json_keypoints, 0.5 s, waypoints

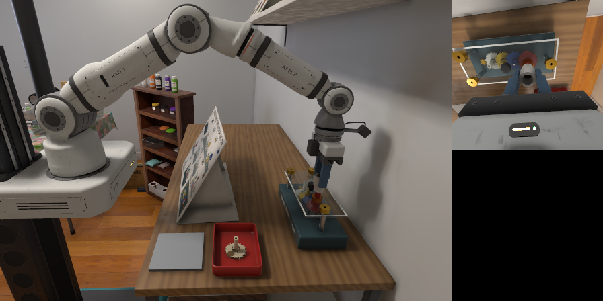R 741 -80 969, -1 0 -100, -2 -100 0, 31. Base. Camera 459 -706 1324, 4 92 -39, 100 -4 1
{"arm": {"points": [741.9, -80.1, 1089.0, 741.7, -54.1, 969.1, 740.6, -105.0, 968.9]}, "base": [0.0, 0.0, 0.000]}

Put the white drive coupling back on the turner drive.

{"arm": {"points": [741.9, -80.1, 1079.0, 741.4, -68.9, 959.0, 740.9, -90.2, 958.9]}, "base": [0.1, -0.1, 0.001]}
